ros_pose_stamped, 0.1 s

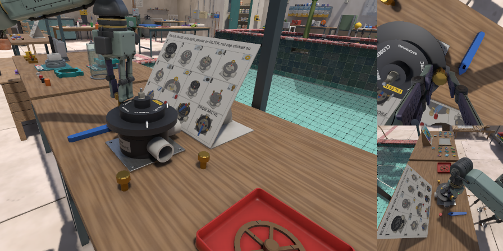R 604 79 143, 0 0 -100, -44 90 0, 26. Camera 395 -466 331, 56 69 -45, 79 -62 3
pose: {position: {x: 0.6042, y: 0.0795, z: 0.1428}, orientation: {x: 0.228, y: -0.974, z: 0.001, w: 0.002}}
gripper: {position: 0.0259}

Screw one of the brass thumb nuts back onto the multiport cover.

pose: {position: {x: 0.6042, y: 0.0784, z: 0.1428}, orientation: {x: 0.051, y: -0.999, z: 0.001, w: 0.003}}
gripper: {position: 0.0163}
